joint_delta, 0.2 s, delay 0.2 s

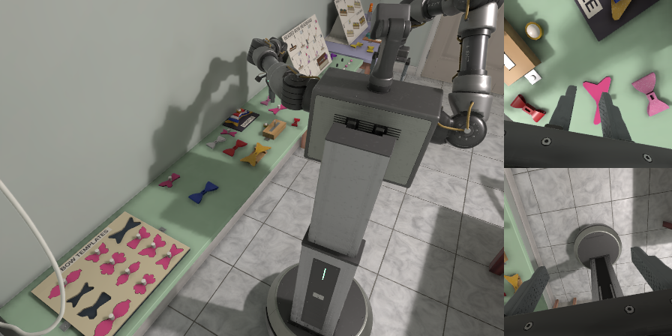R joints 149 -8 -132 98 -29 51 -157, 459 11 1309, 0 0 -100, 0 -100 0, 110. L joints 89 49 -110 54 -73 12 45, 570 557 1006, -1 0 -100, 79 62 0, 32. Torso joints 881. Base. Camera -941 -67 1953, 67 33 -66, 44 -90 0

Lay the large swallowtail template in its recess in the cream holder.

R504501505506499498505500 L501508503514501494505500 B550499484
